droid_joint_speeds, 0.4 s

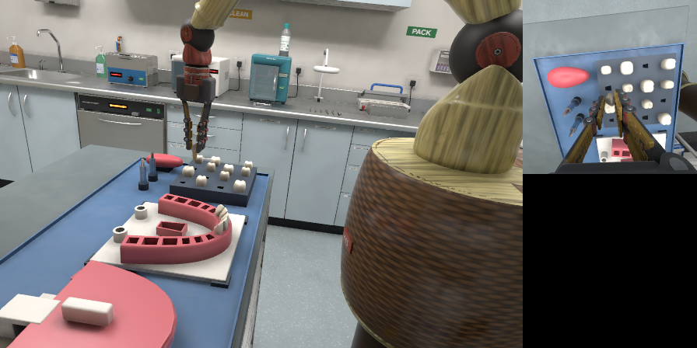R joints 30 28 32 81 0 39 -111, 569 -310 119, 0 0 -100, -99 16 0, 19. Torso joints 348. Base. Camera 415 565 404, -4 -92 -38, -100 0 10

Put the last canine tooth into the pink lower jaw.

[-0.27, -0.37, 0.11, 0.38, -0.01, -0.11, 0.70, 1.00, 0.000, 0.000, 0.000, 0.000]
